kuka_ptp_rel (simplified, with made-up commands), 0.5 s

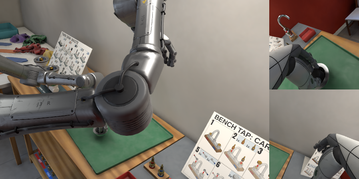R joints 88 54 -49 90 -111 94 -130, 668 -142 489, 0 0 -100, 100 0 0, 104, tips 9 -10 133, 25 112 135, 7 113 135, -11 113 131. L joints 34 36 -41 107 72 -73 -36, 555 93 64, 1 1 -100, 1 100 1, 22, tips 15 -30 134, 26 -69 136, 7 -68 135, -11 -45 61. Torso joints 853. Base. Camera 239 -785 843, 42 75 -51, 88 -46 5

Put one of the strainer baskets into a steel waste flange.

R: PTP_REL {A1 0.00, A2 0.02, A3 0.02, A4 -0.09, A5 0.03, A6 -0.02, A7 -0.09}
L: PTP_REL {A1 -5.80, A2 8.83, A3 9.87, A4 6.97, A5 -2.10, A6 0.69, A7 12.87}
L: GRIP(7.3)
L: SET_thumb({thumb_x 1.0, thumb_y -4.7, thumb_z -1.0})
L: SET_index({index_x -0.1, index_y 1.9, index_z -0.8})
L: SET_middle({middle_x -0.9, middle_y 1.8, middle_z -0.6})
